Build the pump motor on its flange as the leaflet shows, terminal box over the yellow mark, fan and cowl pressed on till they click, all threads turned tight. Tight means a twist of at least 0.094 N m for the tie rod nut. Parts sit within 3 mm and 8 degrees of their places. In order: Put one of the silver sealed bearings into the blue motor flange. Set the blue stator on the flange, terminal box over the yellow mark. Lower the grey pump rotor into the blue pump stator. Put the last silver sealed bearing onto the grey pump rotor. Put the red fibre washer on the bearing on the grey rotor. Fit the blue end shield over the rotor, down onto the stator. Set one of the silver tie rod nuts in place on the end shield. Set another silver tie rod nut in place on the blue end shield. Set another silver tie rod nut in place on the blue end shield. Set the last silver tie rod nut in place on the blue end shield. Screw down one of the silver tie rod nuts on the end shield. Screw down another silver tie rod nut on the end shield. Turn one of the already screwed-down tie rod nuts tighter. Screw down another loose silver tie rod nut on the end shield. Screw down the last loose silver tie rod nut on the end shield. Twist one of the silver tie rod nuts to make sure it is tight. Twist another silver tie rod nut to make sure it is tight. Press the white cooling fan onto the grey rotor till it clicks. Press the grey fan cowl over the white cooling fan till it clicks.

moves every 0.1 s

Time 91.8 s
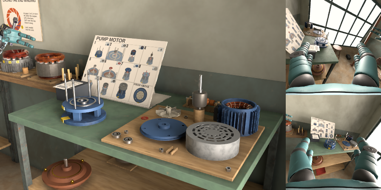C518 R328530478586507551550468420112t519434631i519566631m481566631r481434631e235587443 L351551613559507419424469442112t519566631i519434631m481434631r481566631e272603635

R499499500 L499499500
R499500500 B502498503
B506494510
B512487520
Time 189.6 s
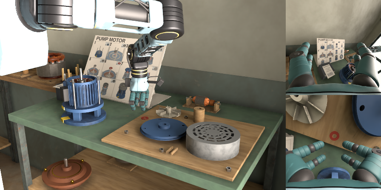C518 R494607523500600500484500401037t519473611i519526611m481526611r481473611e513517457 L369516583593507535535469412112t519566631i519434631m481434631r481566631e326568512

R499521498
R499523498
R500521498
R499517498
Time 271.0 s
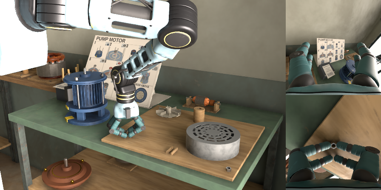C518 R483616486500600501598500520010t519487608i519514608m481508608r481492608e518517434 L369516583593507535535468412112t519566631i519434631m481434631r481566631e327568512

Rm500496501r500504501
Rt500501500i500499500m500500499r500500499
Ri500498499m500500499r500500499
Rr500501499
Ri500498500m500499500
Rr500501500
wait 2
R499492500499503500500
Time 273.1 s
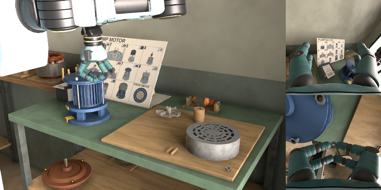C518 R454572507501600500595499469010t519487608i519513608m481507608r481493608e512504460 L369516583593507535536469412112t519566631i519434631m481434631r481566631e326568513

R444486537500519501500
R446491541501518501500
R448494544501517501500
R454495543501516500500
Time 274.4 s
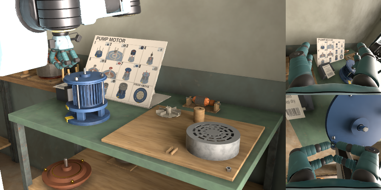C518 R423569535501600500576500436010t519487608i519513608m481507608r481493608e484505490 L369516583593507535535468412112t519566631i519434631m481434631r481566631e326568513

hold
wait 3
R501508499
R501516499
R501521499e498507501
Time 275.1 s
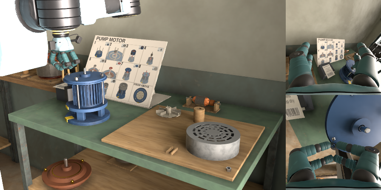C518 R423571535501600500576500436010t519487608i519513608m481507608r481493608e484506490 L369516583593507535535468412112t519566631i519434631m481434631r481566631e326568513

R501519499
R501512499
hold
hold
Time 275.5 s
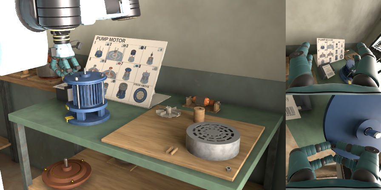C518 R423576535501600500576500436010t519487608i519513608m481507608r481493608e484508490 L369516583593507535535469412112t519566631i519434631m481434631r481566631e326568512

hold
R500500499500504500500t500502499i500498499m500498498r500502498
R499499500500510501500t500504498i500495498m500496497r500505497
R498499501500522501500m500495497
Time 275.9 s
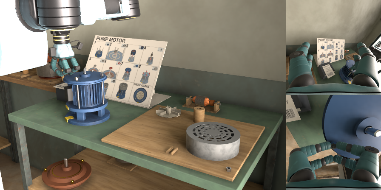C518 R423576535501600500574500432009t519488608i519513608m481506608r481494608e484508490 L369516583593507535535468412112t519566631i519434631m481434631r481566631e326568512

R497499502500534501500i500495497m500495497
R497499504500549500500i500494497
R497499506500561500500
R498500508500568500500
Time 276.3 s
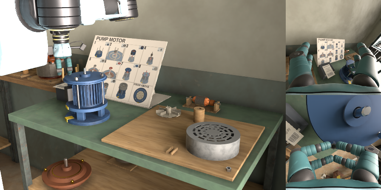C518 R422576537500600500530500405008t519488608i519512608m481506608r481494608e482508491 L369516583593507535535468412112t519566631i519434631m481434631r481566631e326568512

R500500508500571500500
R502500508500571500500
R504499507500572500500
R506499506501572500500
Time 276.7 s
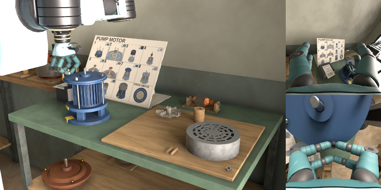C518 R422576540500600499448499415008t519488608i519512608m481506608r481494608e480509492 L369516583593507535535468412112t519566631i519434631m481434631r481566631e326568512

R507499504501570500500
R507499502501559500500
R505499501500545500500
R503500499500527500500
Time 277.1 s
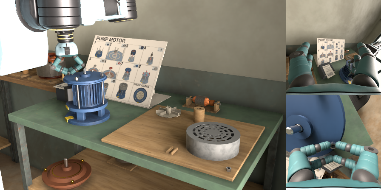C518 R424576542500600500404500472008t519488609i519512608m481506608r481494608e481509492 L369516583593507535535468412112t519566631i519434631m481434631r481566631e326568512

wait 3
R499499498
R499499498500500500500t500503498i500497498m500497498
Rt500501499i500499499m500499499r500501499
R499499498t500499500i500501500m500501500r500499500
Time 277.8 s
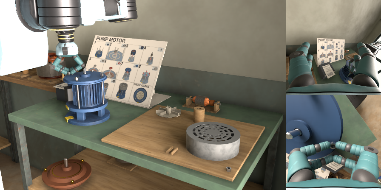C518 R425576542500600500401500484008t519487609i519512608m481506608r481494608e481509492 L369516583593507535535468412112t519566631i519434631m481434631r481566631e326568512

R499498498t500497500i500503500m500503500r500497500
R500496498t500495500i500505500m500505500r500495500
R500486498t500492499i500508500m500512500r500488500
R503474498501500499500t500493500i500505501m500511501r500489501
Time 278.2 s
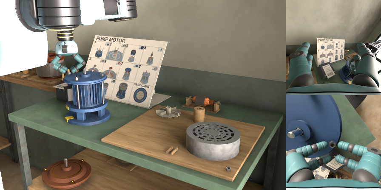C518 R425575542500600500401500483019t519481609i519517608m481512608r481488608e481508492 L369516583593507535535468412112t519566631i519434631m481434631r481566631e326568512

R514465497506500496500t500498501
R529463494511499493500t500501501
R546471491515499491500t500502500
R558483487515499490500
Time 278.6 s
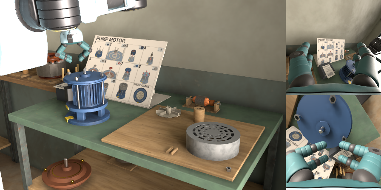C518 R435562541507599513402510483024t519480609i519520609m481519609r481480609e489501487 L369516583593507535535468412112t519566631i519434631m481434631r481566631e326568512

R565496485515500490500e541485463
R567503484514500490500
R566508483512500490500
R565511481511499491500
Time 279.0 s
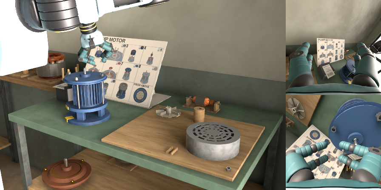C518 R458563536518594529404523486024t519480609i519520609m481520609r481480609e504497473 L369516583593507535535468412112t519566631i519434631m481434631r481566631e326568513

R564514479510499492500
R563516476510500493500e530507445
R561518474509500493500e525509444
R560519472508500494500e520510442
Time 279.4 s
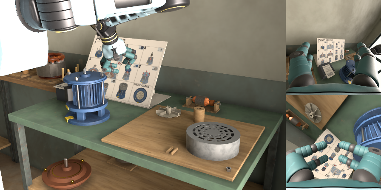C518 R478568530525589539406532488024t519480609i519520609m481520609r481480609e515499454 L369516583593507535535468412112t519566631i519434631m481434631r481566631e326568513

R558521469507500494500e516514439
R556522467506500495500e511513438
R554522463
R552522460502500498500
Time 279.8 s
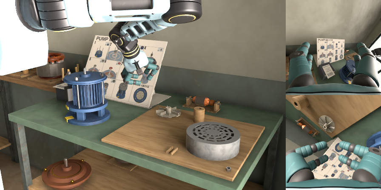C518 R500576517529584546408538490024t519480609i519520609m481520609r481480609e519504432 L369516583593507535535469412112t519566631i519434631m481434631r481566631e327568512

R549522457
R546521454499500500500
R543520451497500501500
R541519449495500502500
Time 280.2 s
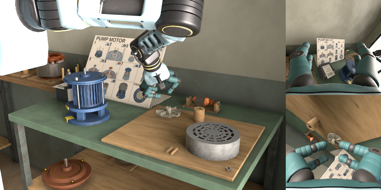C518 R517584502529585545408537489024t519480609i519520609m481520609r481480609e516508410 L369516583593507535535469412112t519566631i519434631m481434631r481566631e327568512

R538518446493500503500
R536517444492500505500
R534515443490500506500
R533513442489500507500
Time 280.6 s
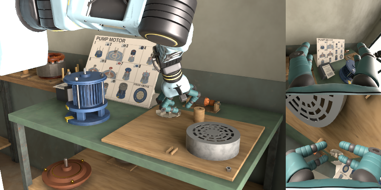C518 R529590482523590536406530485024t519480609i519520609m481520609r481480609e509510394 L370516583593507535535469412112t519566631i519434631m481434631r481566631e327568512

R531511441488500507500
R530511440487499508500
R529510439486499509500e488503486
R529510439485499509500
